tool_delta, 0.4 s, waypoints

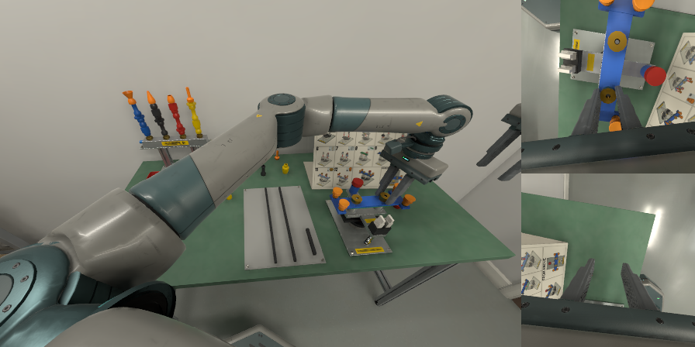R 666 338 388, 0 100 0, 8 0 -100, 50. L 383 427 365, 0 100 0, -37 0 93, 27. Base. Head 26 42. Camera 579, 0 67 74, 100 0 0

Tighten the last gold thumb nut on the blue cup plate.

R500500500 L500501500500500531514 B500500500
